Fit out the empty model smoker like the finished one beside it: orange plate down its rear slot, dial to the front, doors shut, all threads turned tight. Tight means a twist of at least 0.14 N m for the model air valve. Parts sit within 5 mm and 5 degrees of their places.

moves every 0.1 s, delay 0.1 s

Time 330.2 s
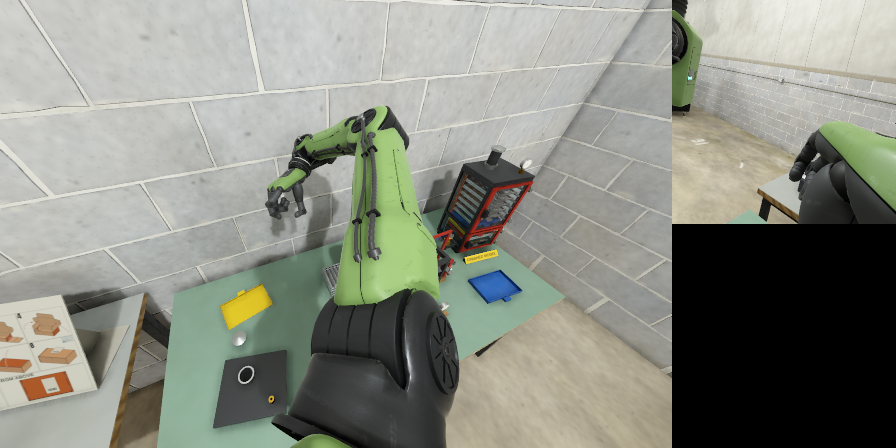C541 R466594360503582442438456435029t516517607i516577608m506544574r490540566e519540353 E431541

B508501576
B509501579
R499500499 B509501578
B509501575
B508501570
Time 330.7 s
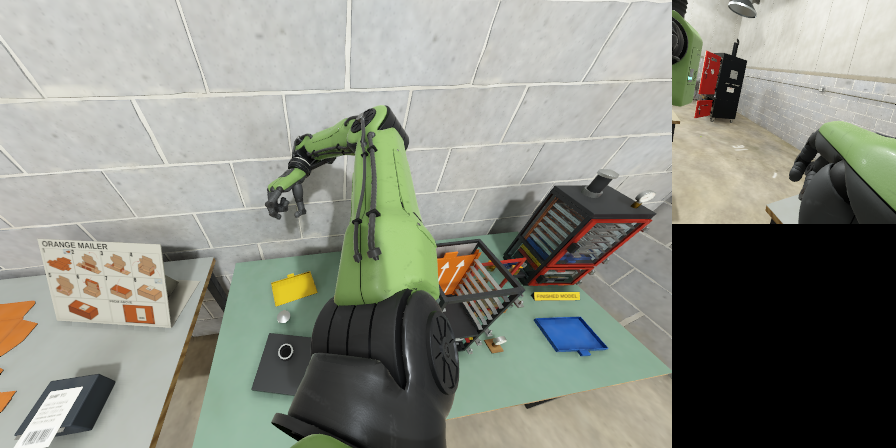C541 R466594360503582442438457435029t516517607i516577608m506544574r490540566e520540353 E431541

B507501562
B506500551
B504500538
B503500525
R502499500 B501500512
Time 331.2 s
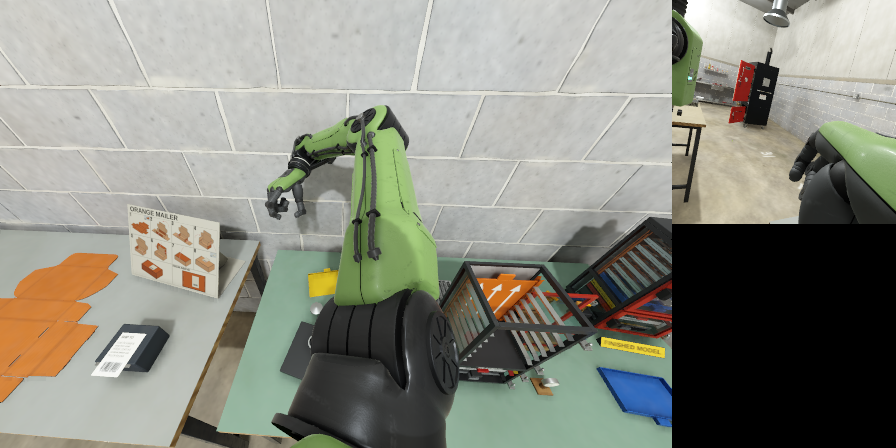C541 R466594360504582442438457435029t516517607i516577608m506544574r490540566e518539353 E431541

R503499501
hold
R501500500
hold
R499500499
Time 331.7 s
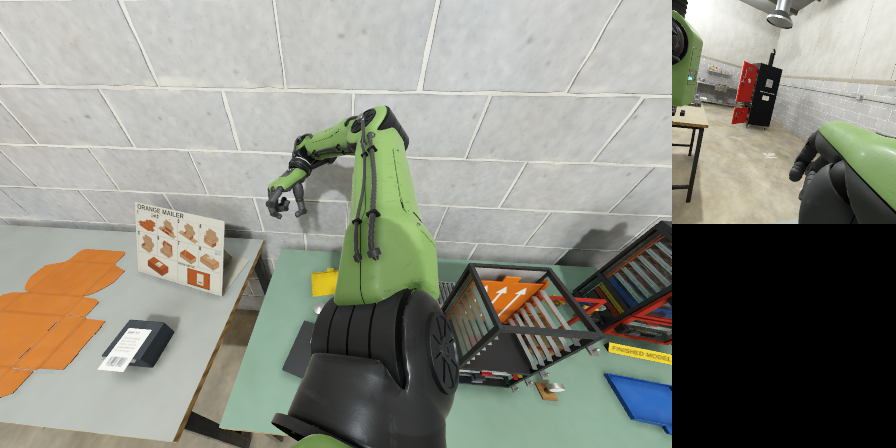C541 R466594360503582442438457435029t516517607i516577608m506544574r490540566e516540353 E431541

hold
hold
hold
R500502500
R500506500e500506500
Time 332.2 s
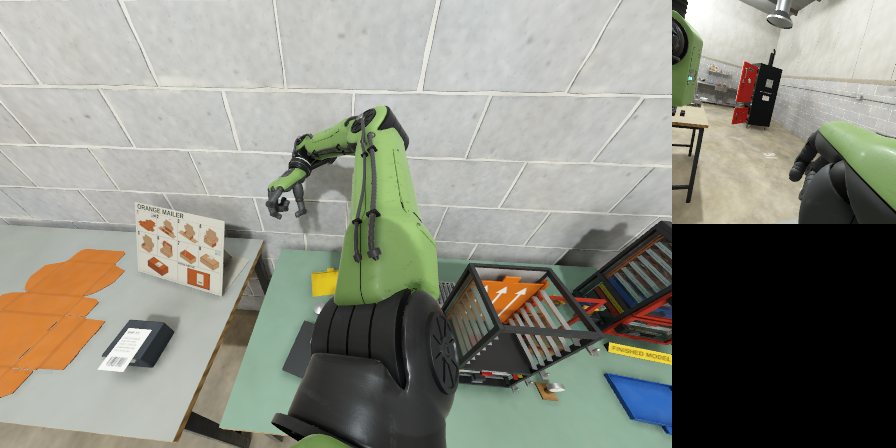C541 R466594360503582442438456435029t516517607i516577608m506544574r490540566e516540353 E431541

R500511500e500512500
R500515500e500517500
R499519500e500519500
R499523500e500522500
R500527499e500524500
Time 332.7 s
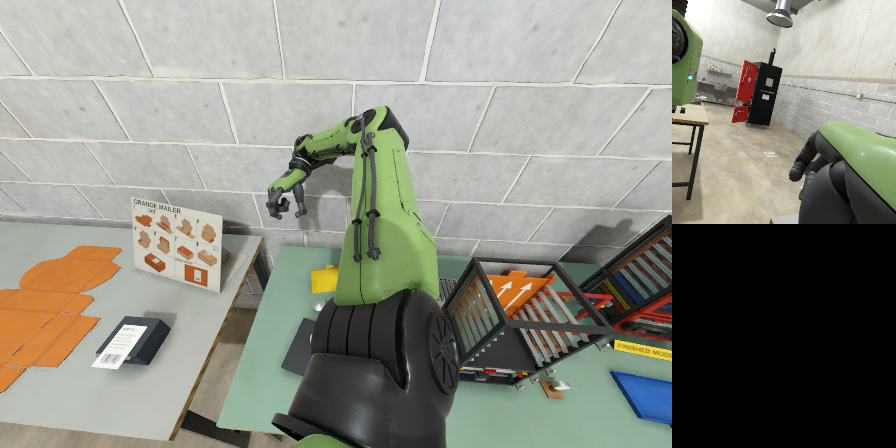C541 R466594360503582443438457435029t516517607i516577608m506544574r490540566e516539353 E431541

R500527500e500524500
R500526500e500524500
R499525500e500524500
R499523500e500523500
R499522500e500523500
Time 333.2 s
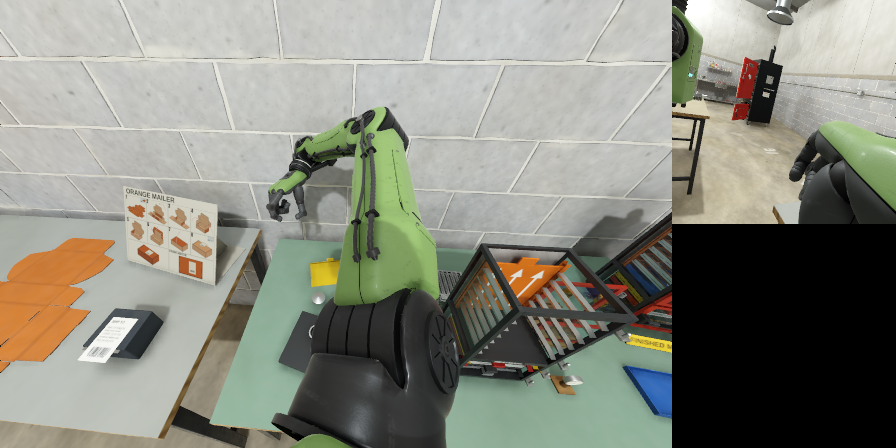C541 R466596360503582443438457435029t516517607i516577608m506544574r490540566e516539353 E431541

R500524500e500524500
R500525500e500524500
R500525500e500524500
R499524500e500524500
R499524500e500523500
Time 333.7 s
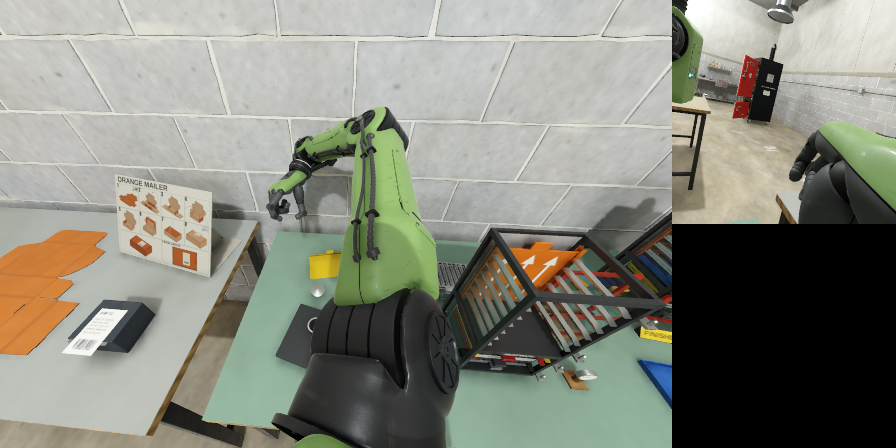C541 R466596360503582443438457435029t516517607i516577608m506544574r490540566e516539353 E431541

R500524500e500523500
R500524500e500523500
R500523500e500523500
R499523500e500523500
R499522500e500523500
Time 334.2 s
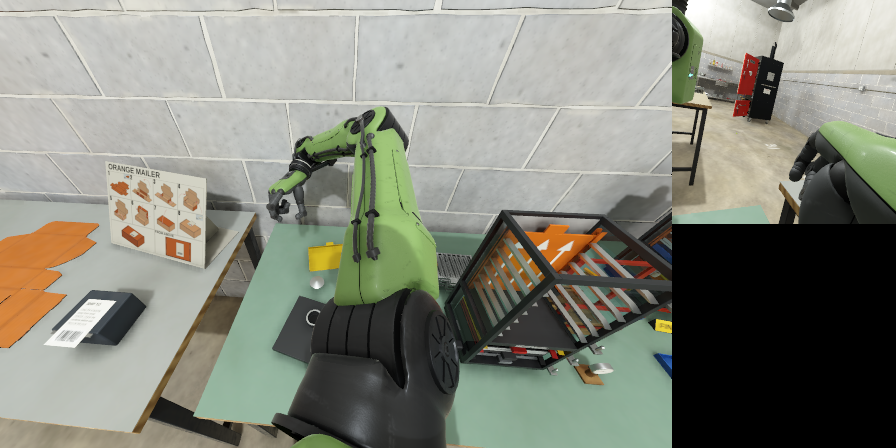C541 R466596360503582443438457435029t516517607i516577608m506544574r490540566e516539353 E431541

R500523500e500523500
R500524500e500523500
R500525500e500524500
R500524500e500524500
R500524500e500524500
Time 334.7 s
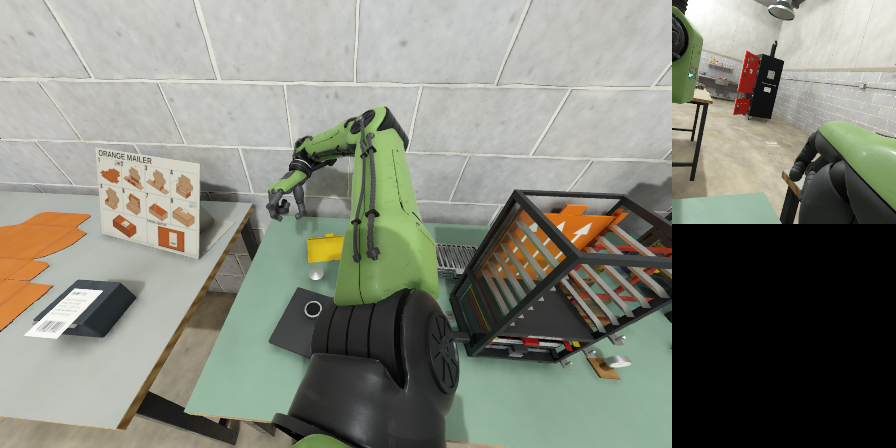C541 R466596360503582443438457435029t516517607i516577608m506544574r490540566e516539353 E431541

R499523500e500523500
R499521500e500523500
R499517500e500521500
R500513500e500516500
R500508500e500509500
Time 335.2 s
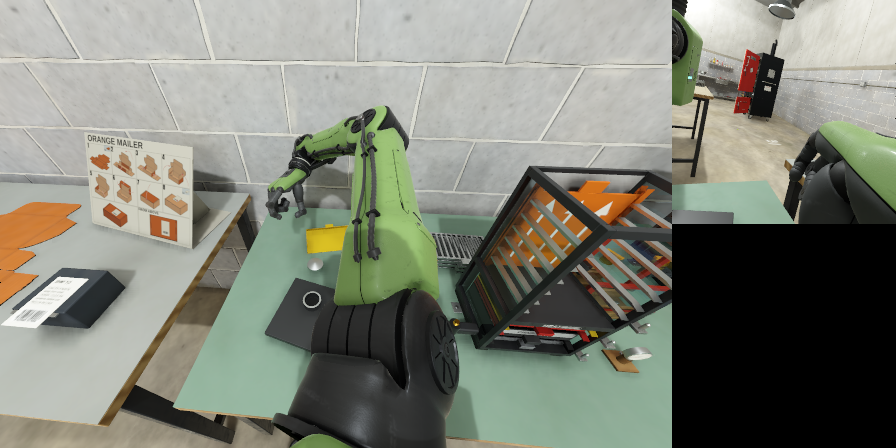C541 R466594360503582442438457435029t516517607i516577608m506544574r490540566e516539353 E431541

hold
hold
hold
R500507505502503499500
R500515513504508499500
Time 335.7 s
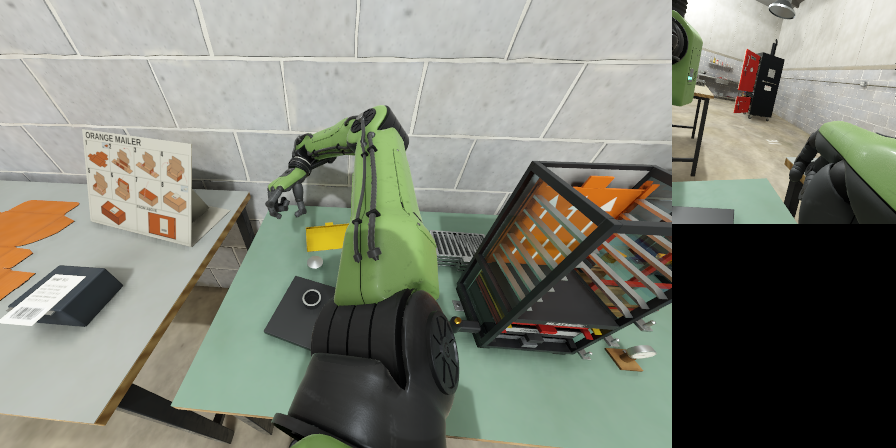C541 R466594360503582443438457435029t516517607i516577608m506544574r490540566e516540353 E431541

R501523521507512498500
R503527527509515498500
R505530530510516497500
R507530532510516496500
R510529533511516496500
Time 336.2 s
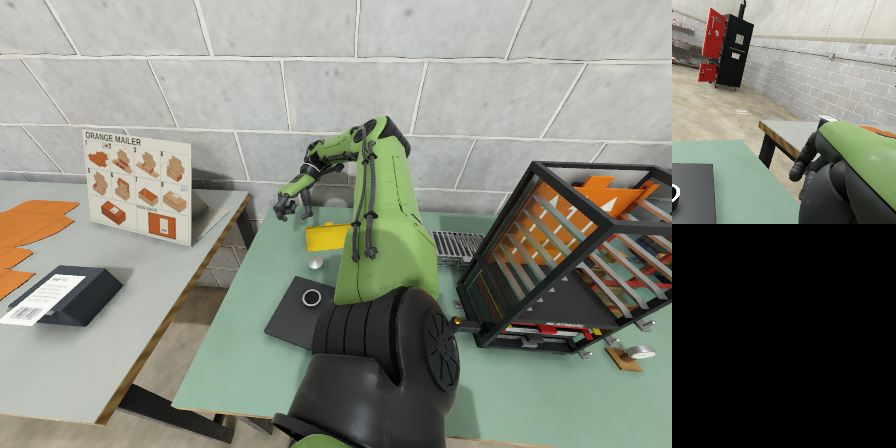C541 R467607373495589454422467446029t516517607i516577608m506544574r490540566e517544354 E431541

R513528534511516496500
R516527535512515495500
R519526535512515494500
R521525536512514494500
R524523535512514494500
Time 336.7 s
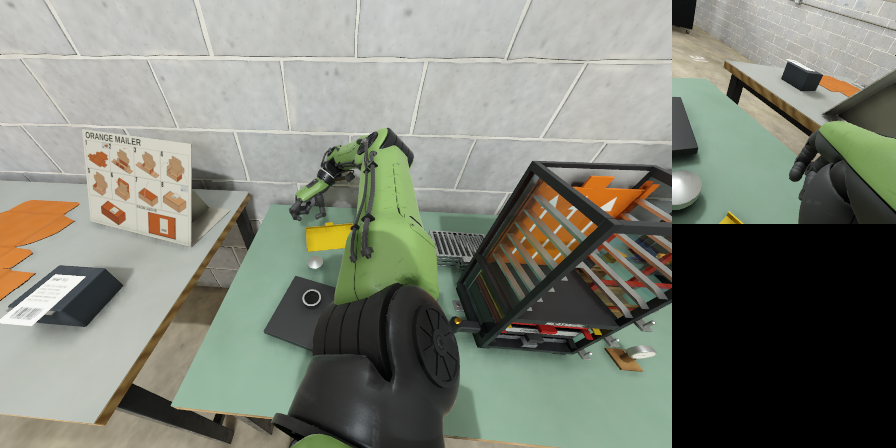C541 R475621391493596474408484465029t516517607i516577608m506544574r490540566e520549354 E431541

R527521535513514494500
R528518532512513494500
R523513525510510495500
R516509517506507496500
R508505510504503497500
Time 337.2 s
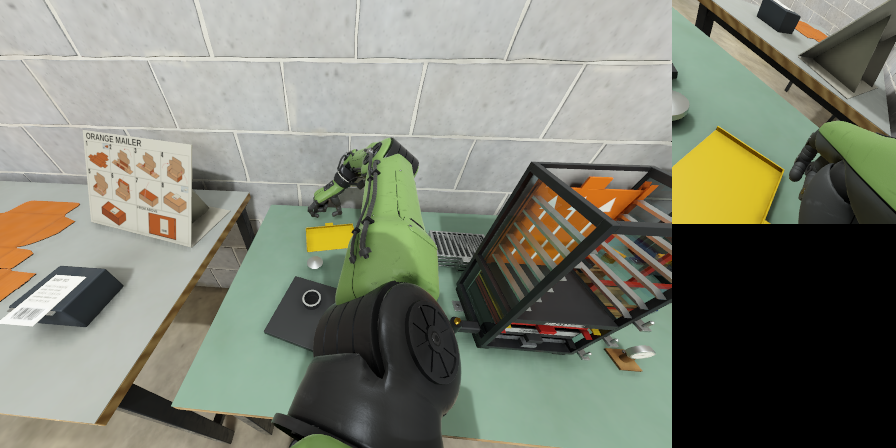C541 R488631407498600494401497484029t516517607i516577608m506544574r490540566e523554354 E431541

R504503505
R501500502501500500500
hold
hold
hold
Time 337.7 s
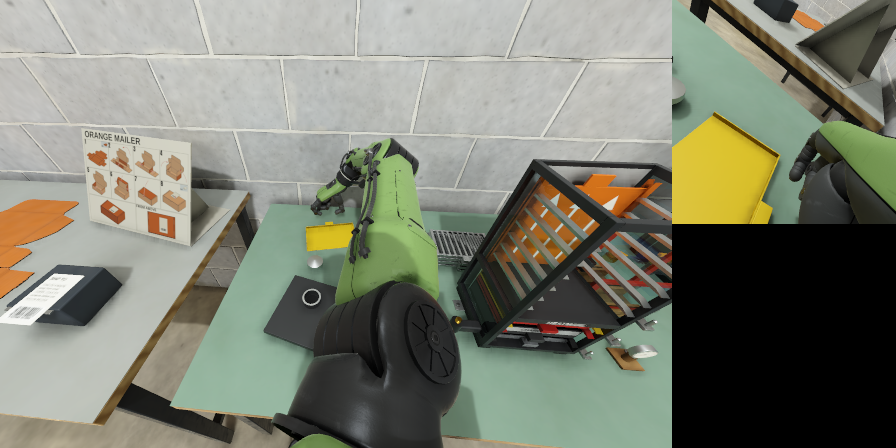C541 R490630409500600496401499485029t516517607i516577608m506544574r490540566e524554354 E431541

R501505498
R502509498502501499500
R502513499503500500500
R500515498504500500500
R500517498504500501500
R500515498504500501500
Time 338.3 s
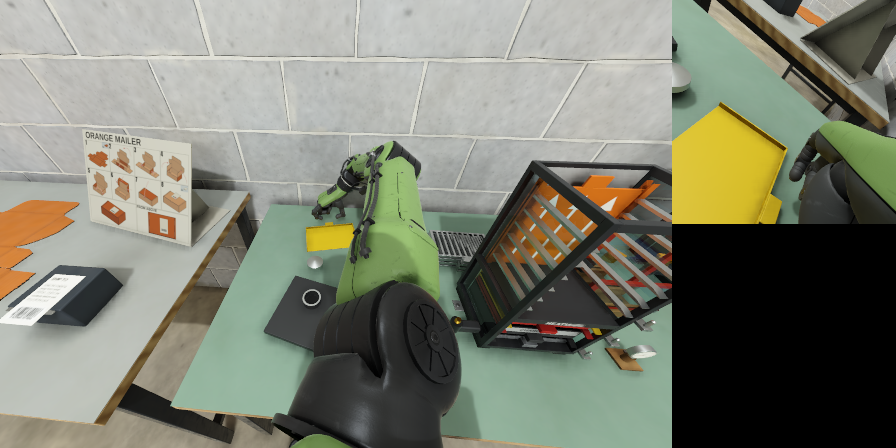C541 R490636409500600500401500486029t516517607i516577608m506544574r490540566e525555353 E431541

R500515498504500501500
R500513498503500500500
R500508499502500500500
hold
hold
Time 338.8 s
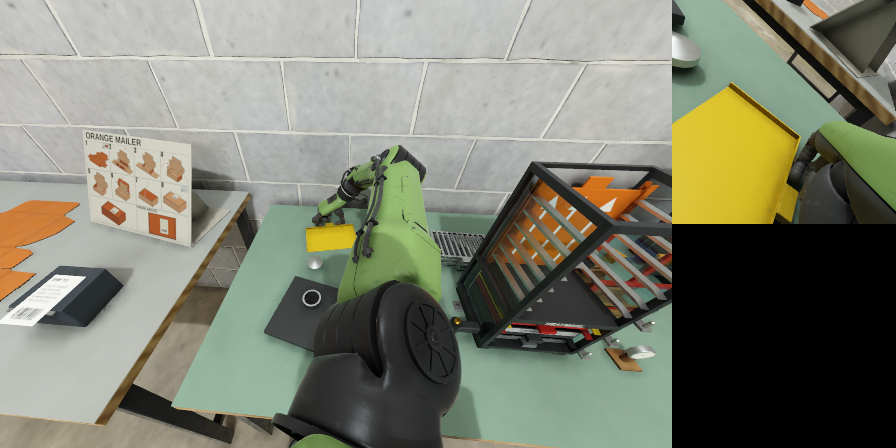C541 R490643408499600506401500486029t516517607i516577608m506544574r490540566e528557353 E431541

hold
Rt501506499i501495500
hold
Ri501495500
Ri500495500
Ri500495500
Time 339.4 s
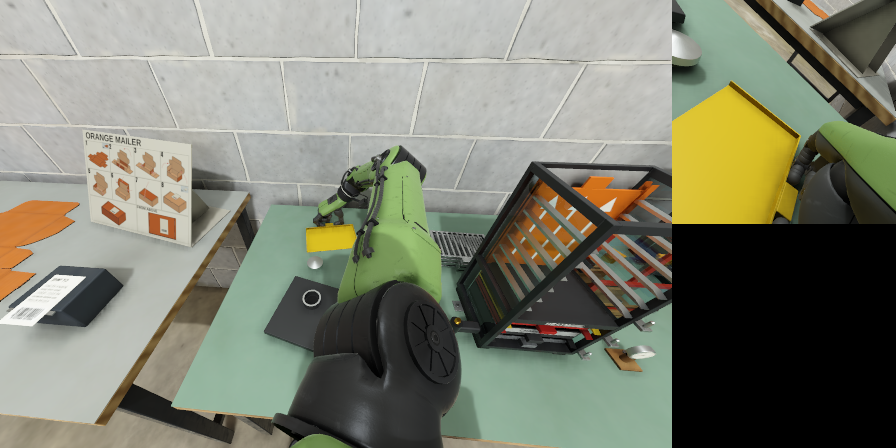C541 R490643408499600506401500486021t517523606i517572608m506544574r490540566e528557353 E431541

Rt500499500i500495500
Rt500496500i501495500
Ri501495500
Ri501495500
Ri500495500
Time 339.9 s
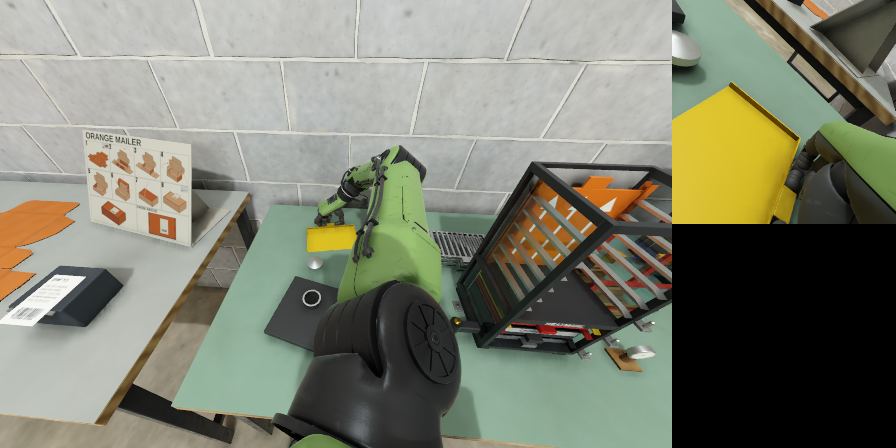C541 R490643408499600506401500486020t517520606i518564608m506544574r490540566e528557353 E431541

Ri500495500
Rt500503500i501497498
Rt500510498i502492495m500500497r500500497
Rt501516495i503487491
Rt501516495i503484491m500500497r500500497
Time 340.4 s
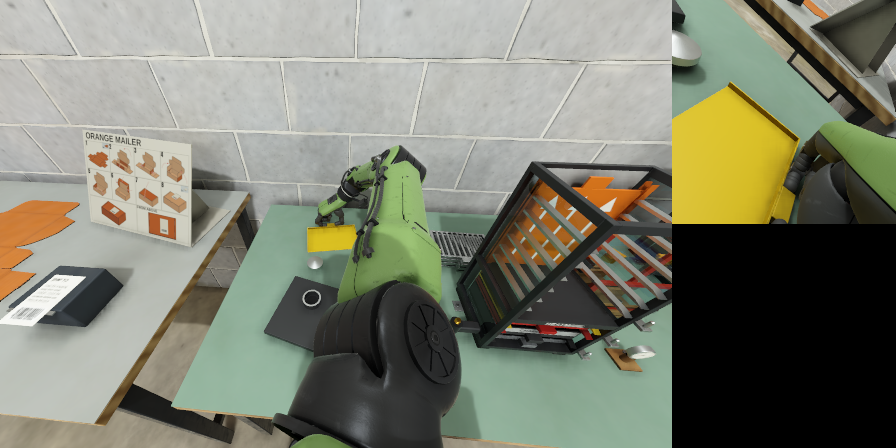C541 R490643408499600506401500486016t517522607i518563608m506544572r490540564e528557353 E431541

Rt501516493i503480489m500500497r500500497
Rm500500497
Rm500500497r500500497
Rm500500497r500501497
Rr500498498
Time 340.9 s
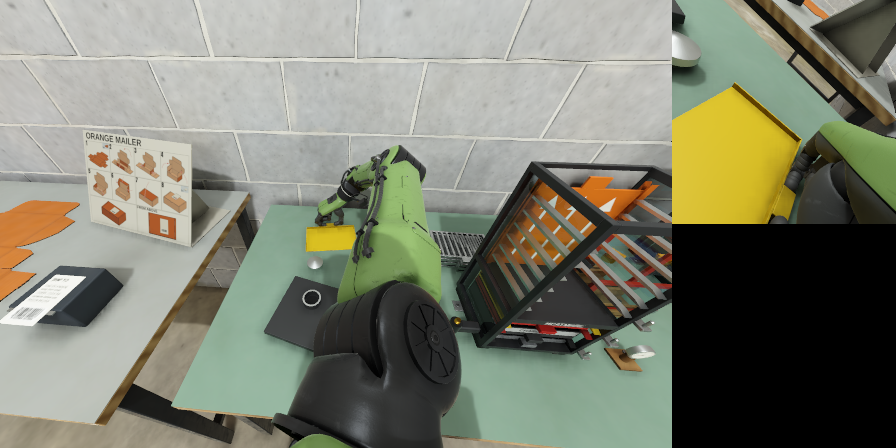C541 R490643408499600506401500486015t517524608i517564609m506544568r490540560e528557353 E431541

hold
hold
Rr500499500
hold
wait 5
R500495499497500500500
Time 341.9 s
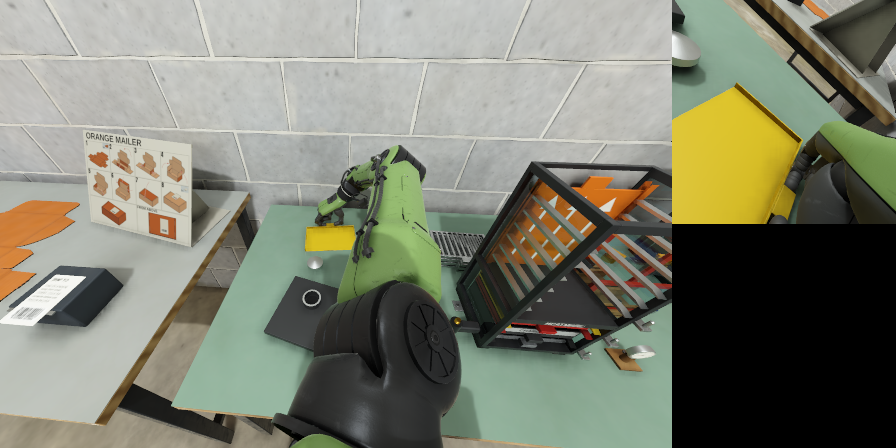C541 R490643408499600506401500486015t518524608i517564609m507544566r490538559e528557353 E431541

R500488498494500500500
R500482497492500500500
R500480497492500499500
R500479496492500499500
R500479495491499499500
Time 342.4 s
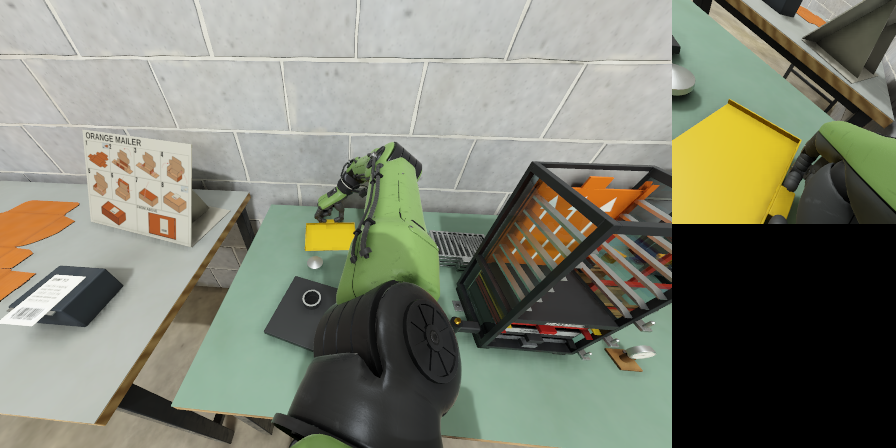C541 R490636407501600496401500486015t518524608i517564609m507544566r490538559e525556353 E431541

R501479494491500499500
R501479492490500499500
R501479490489500499500
R501478488488500499500
R501478488488500498500
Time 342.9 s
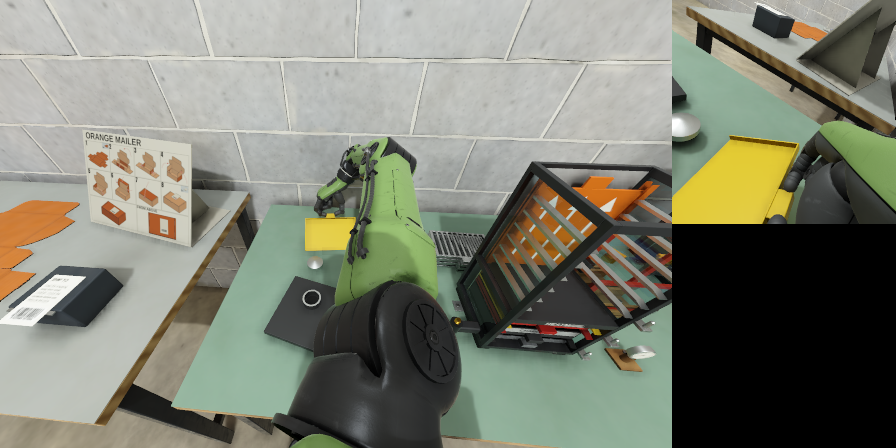C541 R491625403502598479401499486015t519524608i517564610m507544566r490538559e522554354 E431541

R502476488488500498500
R502471489489499498500
R501467491489500499500
R500469493491500499500
R501475494493500499500
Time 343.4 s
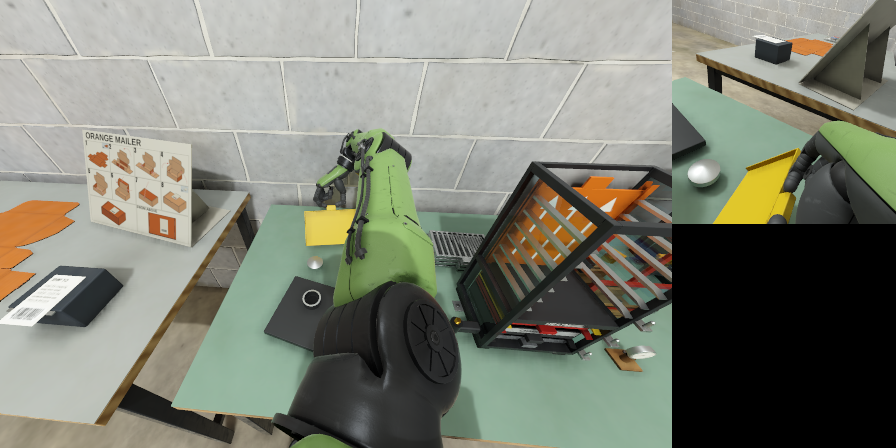C541 R492611397505592460401499486015t519524608i517564610m507544566r490538559e520551354 E431541

R501486496
hold
R500499499
hold
E502500
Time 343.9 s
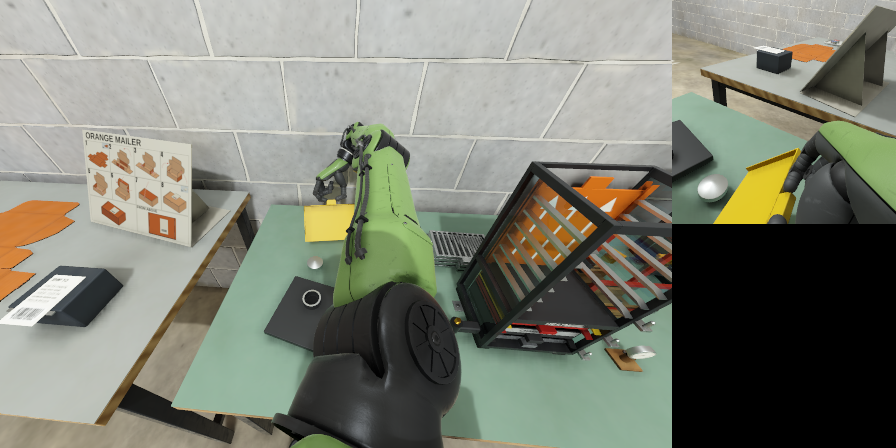C541 R492606396506590456401499486015t519524608i517564610m507544566r490538559e519550354 E431541

E518503
E546507
E582513
E612518
E631521
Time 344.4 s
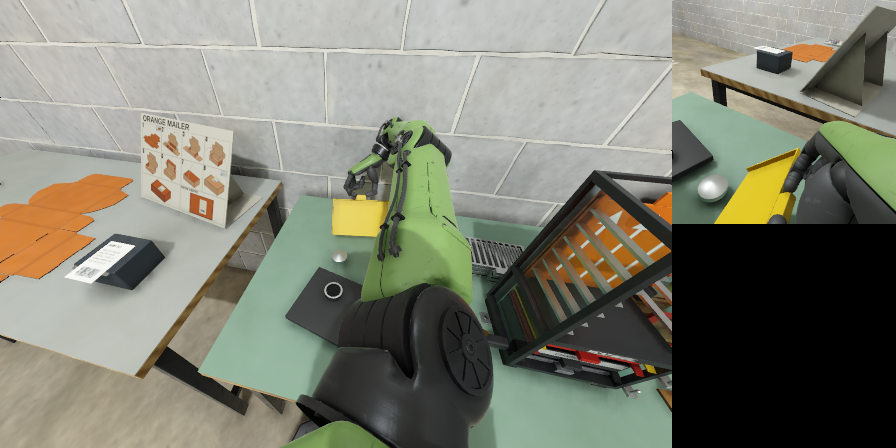C543 R525606394497590456400499506015t519524608i517564610m507544566r490538559e543550348 E442543

R500499499499500500500 E633521
E618519
E588514
hold
hold
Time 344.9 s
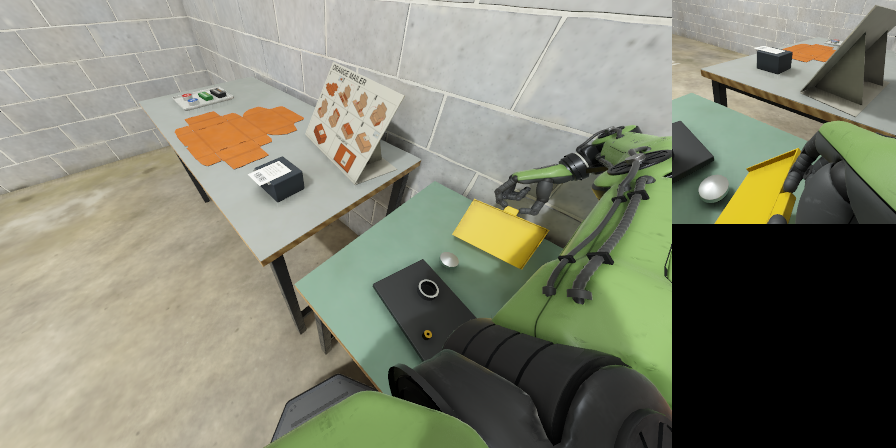C548 R614603350472590465421500561015t519524608i517564610m507544566r490538559e602548302 E477549

hold
hold
hold
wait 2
R489496503497499502500
R477492507495499505500
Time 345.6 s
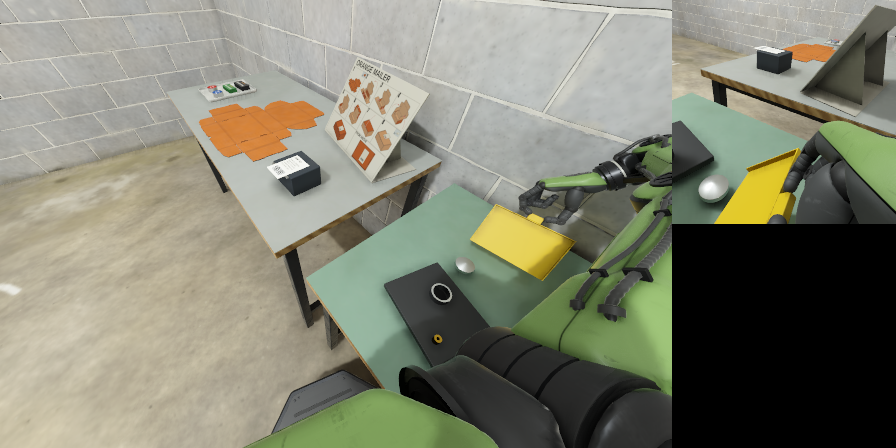C549 R620603344471590467424500565015t519524608i517564610m507544566r490538559e606548297 E480549

R464486513492498507500
R458481517492499506500e492485509
R459474523494501504500
R463466527498503501500
R469462527499505500500
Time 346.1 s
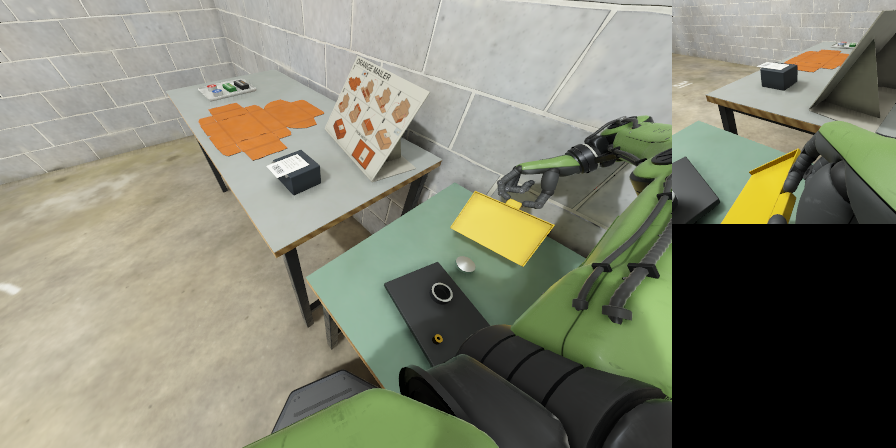C549 R603595351464583456423500564015t519524608i517564610m507544566r490538559e602541300 E480549

R475457527499507499500
R479454524499509499500
R480451521500509499500
R480450519500509500500
R480449517500509500500
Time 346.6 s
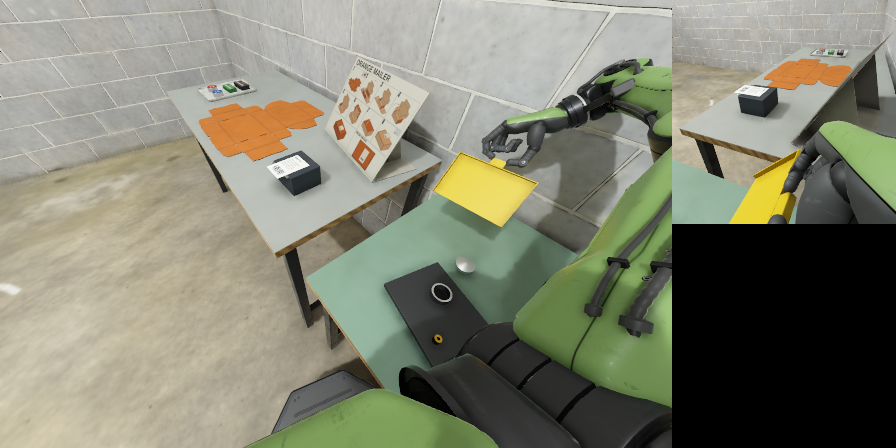C549 R590573364460583460432503573015t519524608i517564610m507544566r490538559e597528303 E480549

R480449514500509500500
R481447512500510500500
R481447509500510501500
R481447506501510501500
R482448504501509502500
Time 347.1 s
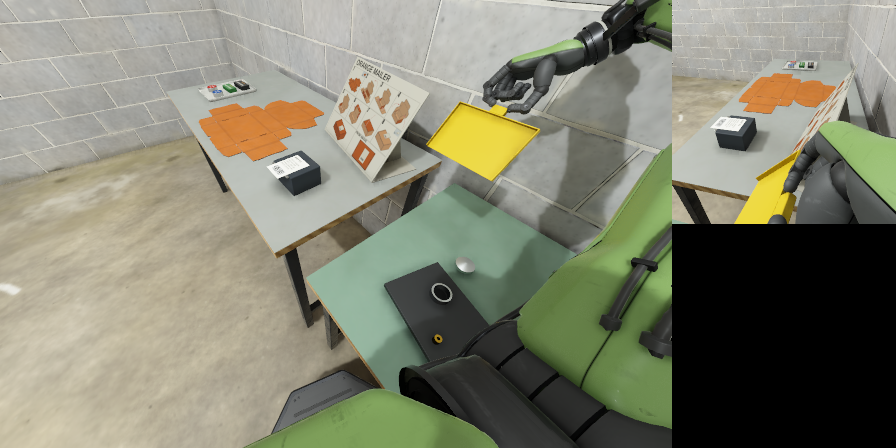C549 R580547371455583467445503584015t519524608i517564610m507544566r490538559e591515301 E480549

R483451502501509502500
R487460500501508502500
R491472498501506501500e494492493
R495485498
R498494499
